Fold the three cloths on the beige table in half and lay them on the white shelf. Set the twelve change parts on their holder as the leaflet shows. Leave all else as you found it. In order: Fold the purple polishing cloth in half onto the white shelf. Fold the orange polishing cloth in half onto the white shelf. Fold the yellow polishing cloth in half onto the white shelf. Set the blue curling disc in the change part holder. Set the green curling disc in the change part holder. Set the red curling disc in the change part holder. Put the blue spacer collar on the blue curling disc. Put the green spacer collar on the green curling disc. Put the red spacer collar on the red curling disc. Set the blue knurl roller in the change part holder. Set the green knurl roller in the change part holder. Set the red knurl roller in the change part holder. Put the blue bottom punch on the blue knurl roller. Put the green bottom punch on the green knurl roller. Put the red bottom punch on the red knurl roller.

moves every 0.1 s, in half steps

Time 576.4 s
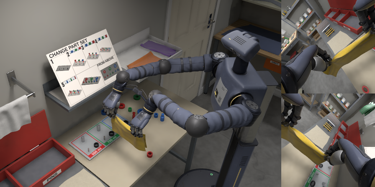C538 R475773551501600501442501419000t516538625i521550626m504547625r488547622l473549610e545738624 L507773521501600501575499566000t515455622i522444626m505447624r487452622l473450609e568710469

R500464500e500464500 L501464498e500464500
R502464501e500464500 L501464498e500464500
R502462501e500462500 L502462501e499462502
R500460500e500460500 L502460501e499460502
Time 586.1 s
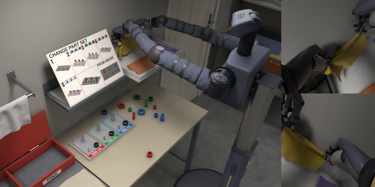C538 R503727713462589524425455548000t516540624i521551626m504547625r488547622l473549610e618714689 L477725677488598517557521421000t515455622i522444626m505446625r487452622l473450609e531690577

hold
hold
hold
hold
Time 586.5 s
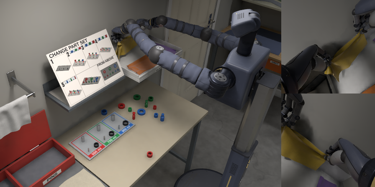C538 R503727713462589524424455548000t516540624i521551626m504547625r488547622l473549610e618714689 L477725677488598517557521421000t515455622i522444626m505446625r487452622l473450609e531690577

hold
hold
hold
hold
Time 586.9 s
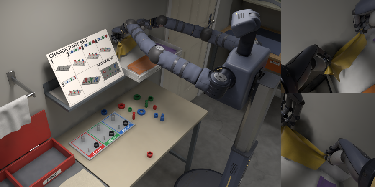C538 R503727713462589524424455548000t516540624i521551626m504547625r488547622l473549610e618714689 L477725677488598517557521421000t515455622i522444626m505446625r487452622l473450609e531690577

hold
hold
hold
hold
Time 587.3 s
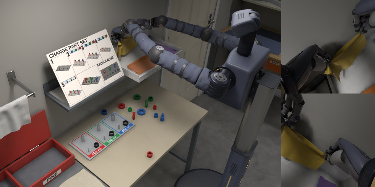C538 R503727713462589524425455548000t516540624i521551626m504547625r488547622l473549610e618714689 L477725677488598517557521421000t515455622i522444626m505446625r487452622l473450609e531690577

hold
hold
hold
hold
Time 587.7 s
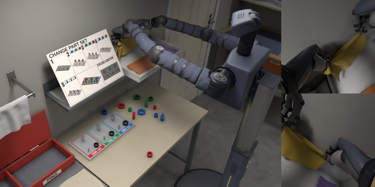C538 R503727713462589524424455548000t516540624i521551626m504547625r488547622l473549610e618714689 L477725677488598517557521421000t515455622i522444626m505446625r487452622l473450609e531690577

hold
R501498498
R501488498 L501500498498500499500
R501476498500502497500 L500498500497502498500
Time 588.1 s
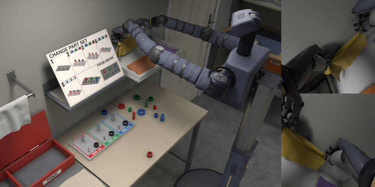C538 R503725713462589524424455548000t516540624i521551626m504547625r488547622l473549610e618714689 L477725677488598516557520420000t515455622i522444626m505446625r487452622l473450609e531690577

R501466498
R501460496498502496500 L500498500497502498500
R501460496 L501498498497502498500
R499458494498502499500 L501496498497502498500
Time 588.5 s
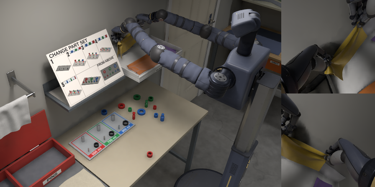C538 R503717712465591523424458549000t516540624i521551626m504547625r488547622l473549610e616709687 L477724677490598514556517419000t515455622i522444626m505446625r487452622l473450609e532691580

R499458492498504499500 L498496499
R497458490500504497500 L500498500497502500500
R499468492500502497500 L500498500
R498476493 L498498499498502499500
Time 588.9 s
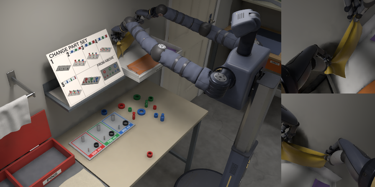C538 R503709710467591523424459551000t516540624i521551626m504547625r488547622l473549610e613704685 L477724677491599513555516418000t515455622i522444626m505446625r487452622l473450609e534690582

R500488497
hold
hold
hold
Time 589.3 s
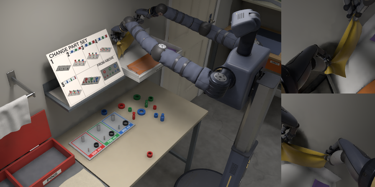C538 R502709710466591523424459551000t516540624i521551626m504547625r488547622l473549610e613703685 L477724677492599513555515418000t515455622i522444626m505446625r487452622l473450609e534691583

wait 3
R502498501
hold
hold
R508508496497500498500e505496506 L507500490500502500500
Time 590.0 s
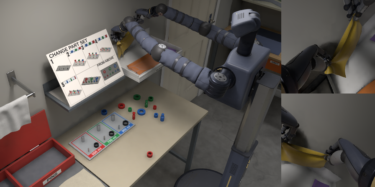C538 R502709710466591523424459551000t516540624i521551626m504547625r488547622l473549610e613703685 L477724677492599513555515418000t515455622i522444626m505446625r487452622l473450609e534691583

R517518488495500494500 L513500480
R523526480494500491500 L517500470498502499500e472484447
R525534474493500490500 L521500466
R529538472491502488500 L525502464498502499500
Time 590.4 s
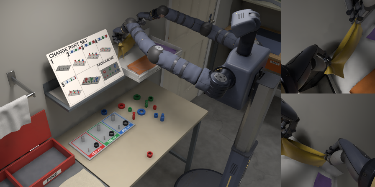C538 R507714706472594519422466553000t516540624i521551626m504547625r488547622l473549610e616705687 L480724672492599513554515417000t515455622i522444626m505446625r487452622l473450609e529688572

R527538470491500488500 L526506465
R526536472491500488500 L525508466498502499500
R524536471493502490500 L525508466
R524536468493502490500 L525508466500502500500
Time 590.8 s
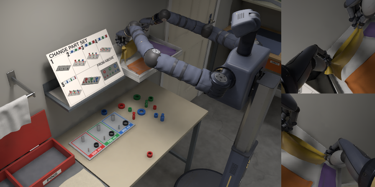C538 R513723699480597514420475555000t516540624i521551626m504547625r488547622l473549610e618709689 L486725664492599512553514417000t515455622i522444626m505446625r487452622l473450609e524686561

R524532468493502490500 L522510467
R520526473494502491500 L518510473498502499500
R514520481 L513508482498502499500
R506510492 L508504493e500494490
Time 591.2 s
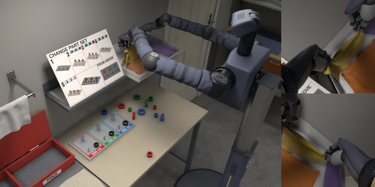C538 R517728693485598511420482557000t516540624i521551626m504547625r488547622l473549610e619712690 L489727658492599512552514416000t515455622i522444626m505446625r487452622l473450609e522686553

R503504500498500499500
hold
hold
hold
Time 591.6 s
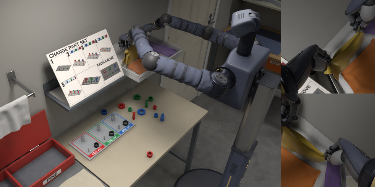C538 R518729693486598510420483557000t516540624i521551626m504547625r488547622l473549610e620712690 L490728658493599512552514416000t515455622i522444626m505446625r487452622l473450609e522685553

hold
hold
hold
hold
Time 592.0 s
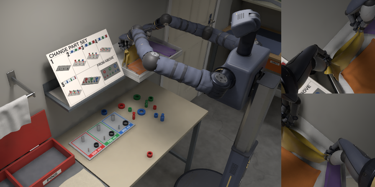C538 R518729693486598510420483557000t516540624i521551626m504547625r488547622l473549610e619712690 L490728658493599512552514416000t515455622i522444626m505446625r487452622l473450609e522685553

hold
hold
hold
R499504502 L497504500
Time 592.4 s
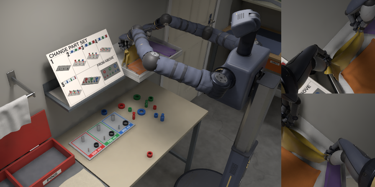C538 R518729693486598510420482557000t516540624i521551626m504547625r488547622l473549610e619712690 L490728658493599512552514416000t515455622i522444626m505446625r487452622l473450609e522685553

R494510505 L495510504
R490516510 L490514510
R485518514 L485518514502500501500
R484520515 L484520515
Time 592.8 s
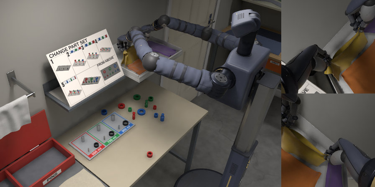C538 R515733695486599510420483557000t516540624i521551626m504547625r488547622l473549610e618713689 L487731660492599512552515416000t515455622i522444626m505446625r487452622l473450609e522688555

R484520515502498501500 L485520514502500501500
R484518515 L485520514
R485516514 L485520514502500501500
R485518514 L486518512
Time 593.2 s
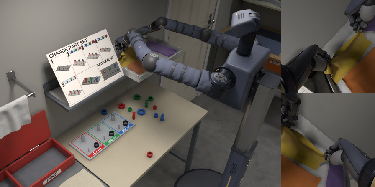C538 R511737699485598510419482556000t516540624i521551626m504547625r488547622l473549610e616714687 L484735664492599513552516416000t515455622i522444626m505446625r487452622l473450609e523691559

R485518514 L484520511502500501500
R485518514502500501500 L486520512
R488520513 L486520512502500501500
R489520512 L487520510502498501500
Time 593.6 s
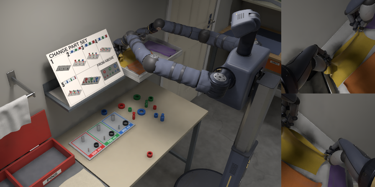C538 R508741701485598511419481556000t516540624i521551626m504547625r488547622l473549610e614716685 L480740666491599514552517416000t515455622i522444626m505446625r487452622l473450609e523695563

R489518512 L489518512502498501500
R489518512 L490518510503500502500
R490518510502500501500e496500495 L490518507
R494510505 L494512505
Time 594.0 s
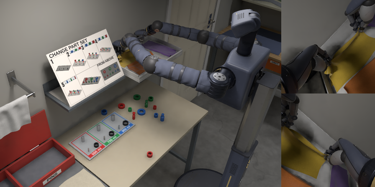C538 R505745704485598511419481556000t516540624i521551626m504547625r488547622l473549610e613716683 L478744668490598516553518417000t515455622i522444626m505446625r487452622l473450609e524698566

hold
hold
hold
hold
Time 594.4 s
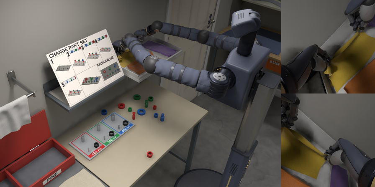C538 R505745704484598511419481556000t516540624i521551626m504547625r488547622l473549610e613716683 L478744669490598516553518417000t515455622i522444626m505446625r487452622l473450609e524698566

R500500500
hold
R498506503 L496504502
R492514507 L494512505
R490518510499498502500 L492520507502500501500
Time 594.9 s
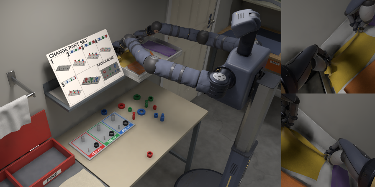C538 R504747705484598511419481556000t516540624i521551626m504547625r488547622l473549610e612716682 L477746669490598516552519417000t515455622i522444626m505446625r487452622l473450609e525699567

R490518510500498503500 L490522507
R491518508 L491520508502498501500
R491520508 L491518508
R492520507 L492518507502500501500
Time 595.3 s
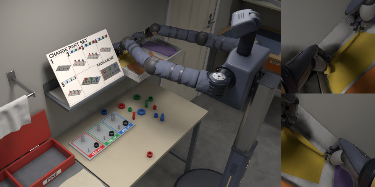C538 R502751707483598511419480555000t516540624i521551626m504547625r488547622l473549610e610718680 L475751671489598517553520418000t515455622i522444626m505446625r487452622l473450609e526702570

R492518507 L492520507502500501500
R495512506 L495514504
hold
hold
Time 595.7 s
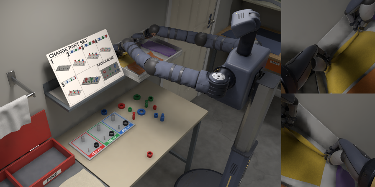C538 R501753708483598511419480555000t516540624i521551626m504547625r488547622l473549610e609718679 L474753672489598517553521418000t515455622i522444626m505446625r487452622l473450609e526705572

L500500500
Rt504532483i497480490m501492495r500503500l499502500 L500500500t504474485i498519491m500508495r500498500l499498500
R500502500t501513494i499495497m500504499r499511501l497510501 Lt502492496i499506496m499499498r500492500l499494500
Rt499494499i499511500m499512500r500514500l500514500 Lt501511501i499495499m499492500r500484501l499488501
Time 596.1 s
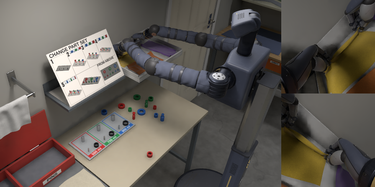C538 R501753708483598511419480555000t516541623i522553626m505551625r487554622l471555610e609718679 L474753672489598517553521418000t515455622i522443625m504444624r487447622l472446609e526705572

Rt499488500i499511499m499516500l500514500 Lt501516503i500492500m500490501r500487500l500486500
Rt499486501i499512499m499515500r500508499l501508499 Lt501519503i499492500m500491501r500491500
Rt500492501i500506500m500507500r500505500l501505499 Lt500510501i500495500m500496500l501494499
Rt500498501m500505501 Lt500502500i500499500l501498500
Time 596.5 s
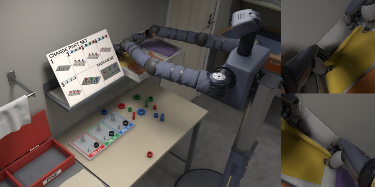C538 R502754707483598512419480555021t515528624i521565625m504563625r487564622l472567609e609719679 L474753672489598517553521418023t515473624i521435625m504435625r487435622l472433609e526705572

Rm500504501 Lm500501500
R497498500i500499500m500504501
L500500500
R500496500 L504500498
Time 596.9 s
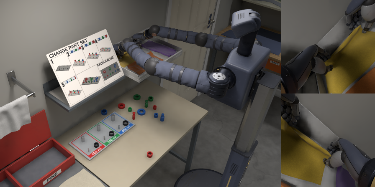C538 R502754707483598512419479555020t515529625i521565625m504564625r487565622l473567609e609719679 L474753672489598517553521418021t516471624i521435625m504436625r487435622l473433609e526705571

R501496498m500504501e500498503 L502500497e498490493
R501496498502500501500e504500505 L501498498502500501500
R501496498503500502500e505502506 L503496500503500502500
R501496498502498504500e507502508 L501496498502500504500
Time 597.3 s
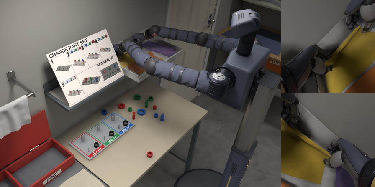C538 R502753707482597513419478555022t515529625i521564625m504567626r487565622l473567609e610719680 L475752672488597519553522418021t516471624i521435625m504436625r487435622l473433609e525703570

R501492498502498504500m500499500 L501494498502500504500
R501488498504500505500m500498499 L500488500505500504500
R500484500505500506500 L500484500506500505500
R500478500505500506500 L501478498505500506500
